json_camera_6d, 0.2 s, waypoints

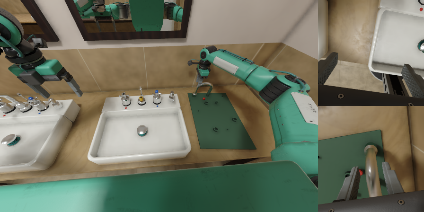R 287 -171 771, 1 64 77, 0 -77 64, 39. L -361 -46 397, -1 64 77, 100 -6 5, 110. Base. Camera 629, 0 -63 -77
{"right": {"position": [0.287, -0.171, 0.771], "rotation": [-1.000, 0.006, 0.009, 0.001, -0.771, 0.637], "gripper": 0.039}, "left": {"position": [-0.361, -0.046, 0.397], "rotation": [-0.076, -0.769, 0.634, 0.997, -0.055, 0.052], "gripper": 0.110}, "base": [0.000, 0.000, 0.000]}

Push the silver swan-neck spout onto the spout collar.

{"right": {"position": [0.287, -0.148, 0.799], "rotation": [-1.000, 0.005, 0.009, 0.002, -0.772, 0.636], "gripper": 0.039}, "left": {"position": [-0.361, -0.046, 0.397], "rotation": [-0.076, -0.769, 0.634, 0.997, -0.055, 0.053], "gripper": 0.110}, "base": [0.000, 0.000, 0.000]}
